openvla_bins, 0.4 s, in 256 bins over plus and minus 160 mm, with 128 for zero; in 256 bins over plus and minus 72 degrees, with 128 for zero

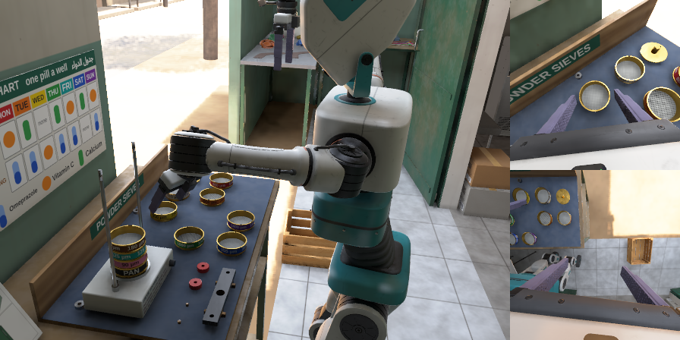R 99 -374 1532, -3 90 43, 33 -40 86, 128. L -268 97 1334, -46 57 68, 65 -31 70, 92. Base. Camera 1596, 3 -90 -43

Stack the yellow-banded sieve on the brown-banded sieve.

128 128 128 128 128 128 255 126 131 131 128 128 128 200 128 128 128
